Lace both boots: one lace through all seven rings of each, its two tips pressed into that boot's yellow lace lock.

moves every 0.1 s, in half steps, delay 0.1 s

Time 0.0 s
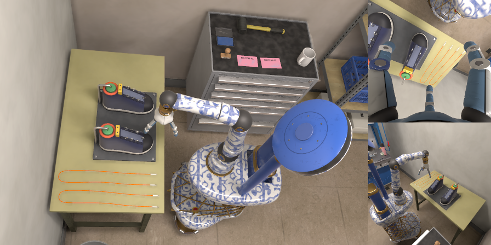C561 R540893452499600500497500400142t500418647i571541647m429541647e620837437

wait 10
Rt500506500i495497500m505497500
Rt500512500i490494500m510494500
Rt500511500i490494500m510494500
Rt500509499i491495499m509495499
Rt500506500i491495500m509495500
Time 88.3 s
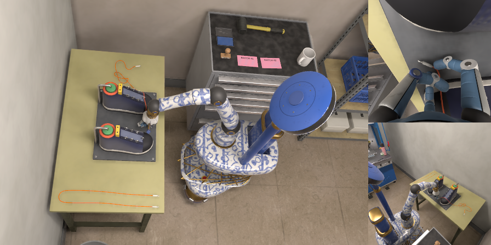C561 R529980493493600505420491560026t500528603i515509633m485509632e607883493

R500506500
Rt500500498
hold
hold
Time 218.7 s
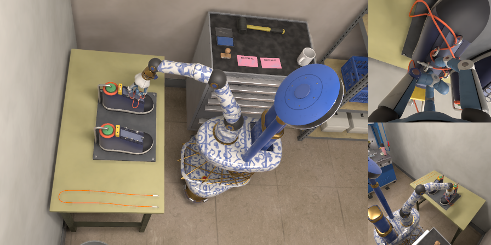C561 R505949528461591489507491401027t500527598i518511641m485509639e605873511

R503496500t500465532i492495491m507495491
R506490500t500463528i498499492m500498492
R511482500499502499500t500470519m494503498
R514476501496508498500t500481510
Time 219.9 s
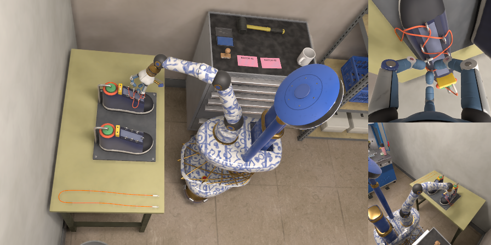C561 R509942530457589486430457442019t500482632i515509633m485509632e609870507

R501500504459582491500
R500502506457580491500
R500502506455580492500
R500504506455580490500
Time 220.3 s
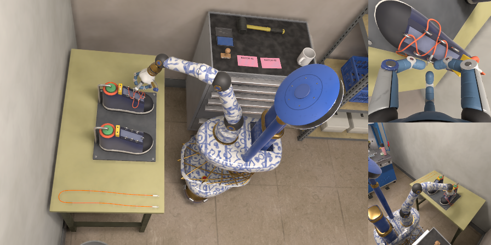C561 R509942531453587485411454508019t500482632i515509633m485509632e609870506

R500504506455580490500
R498504507454578491500
R500504506454578491500
R500504506452578489500
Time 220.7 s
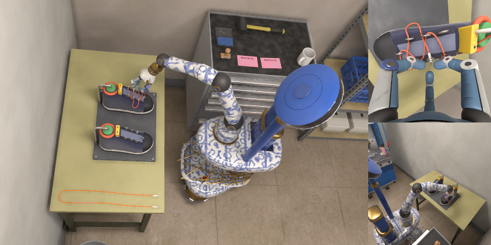C561 R509943532450585483433475570019t500482632i515509633m485509632e609870505

R500504506454574488500
R500504506458566490500
R500502503469550493500
R500502503479534495500
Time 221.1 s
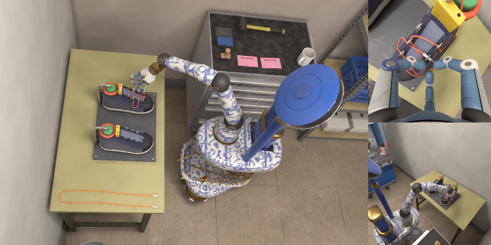C561 R509944533448583482478507597019t500482632i515509633m485509632e608870504

R500500503489516497500
R500500500497504500500
hold
hold
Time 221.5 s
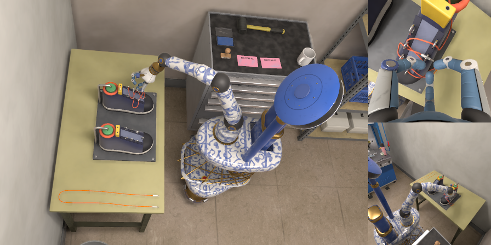C561 R509944534447583482489515598019t500482632i515509633m485509632e608870504

Rt500505504
Rt500511505
Rt500517497
Rt500522486
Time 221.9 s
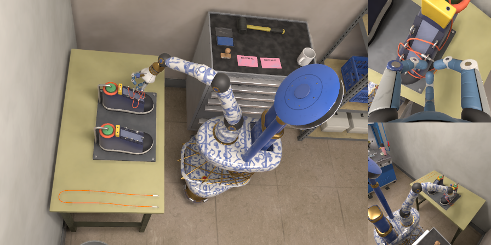C561 R509944534447583482489514598014t500489637i515509633m485509632e608870504

Rt500521485
Rt500519483
Rt500517482
Rt500515481
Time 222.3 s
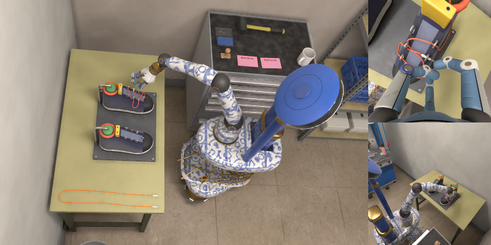C561 R509944534447583482489514598017t500515618i515509633m485509632e608870504

Rt500510487
hold
hold
R496502496t500501499
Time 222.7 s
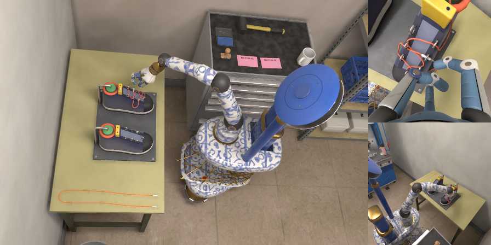C561 R509944534447583482489514598025t500527602i515509633m485509632e608870504

R493508493t500501500
R488514490
R485516489
R486516494
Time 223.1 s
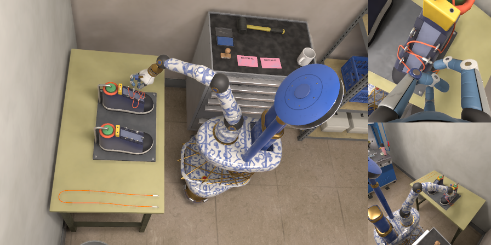C561 R507946532447583482489514598026t500528602i515509633m485509632e607870503

R489516497500498500500
R492512500t500500499
R496508501t500499498
hold
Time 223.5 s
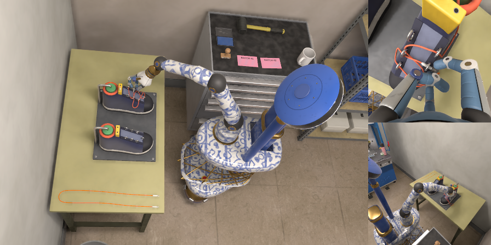C561 R504949531447583481488514598026t500529602i515509633m485509632e604872504

R500500500
hold
R500500500t500500501
Rt500501502i492496502m508495502
Ri491495500m508495500
Ri491495499m509495499
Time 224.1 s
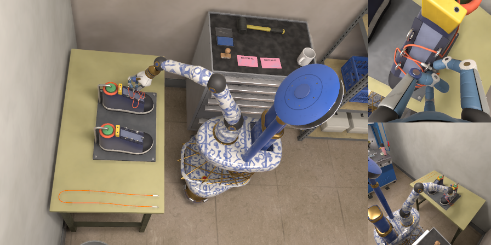C561 R504949531447583481488514598021t500528602i513507634m488507634e604872504

Ri489494495m511494495
Rt500500499i489494495m511494495
Rt500499498i489495494m511495494
Ri489496494m511496494
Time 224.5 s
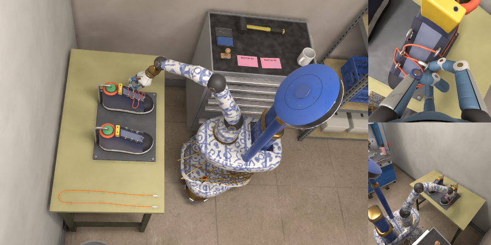C561 R504949532447583482488514598012t500529602i507502634m493502634e604872504

Rm511497493
Ri489498493
Rt500500501
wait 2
R500500500
R500500506
R501496518
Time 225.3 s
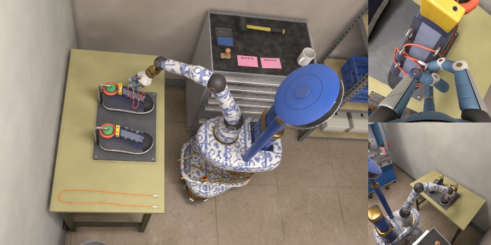C561 R504949532447583481488514598011t500528601i507501634m493501634e604872504

R504492531500502497500
R511492544497508494500
R516494556493518487500
R523502560485538475500
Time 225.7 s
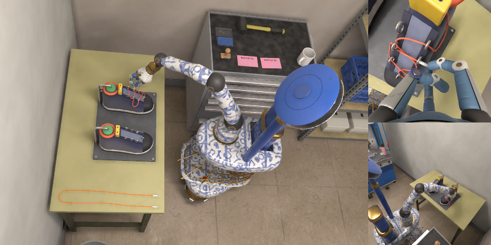C561 R505948538449584482491515598011t500528601i507501634m493501634e603873506

R531514561480556464500
R540520556482570457500e458528495
R546522550486578453500
R552522542492584453500
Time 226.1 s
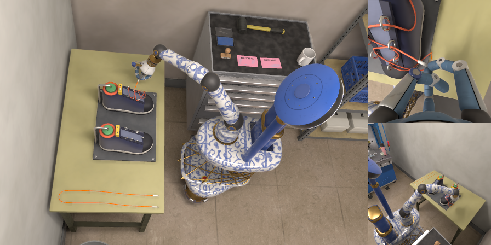C561 R513951551465593487534525591011t500528601i507501634m493501634e596878508

R558520539496586455500
R558518534502582460500
R552518531506574465500
R537514523508556473500
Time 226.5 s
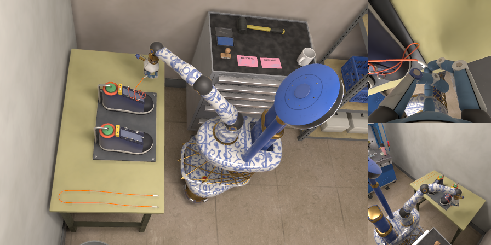C561 R526955560492600497586509550011t500528601i507501634m493501634e588884506

R525508515506536483500
R512504508503518492500
hold
R500500500501500499500
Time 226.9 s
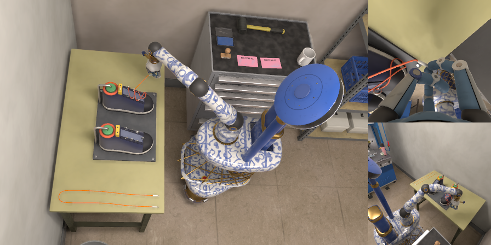C561 R532957564505600501597495522011t500528601i507501634m493501634e585888505

hold
hold
hold
hold
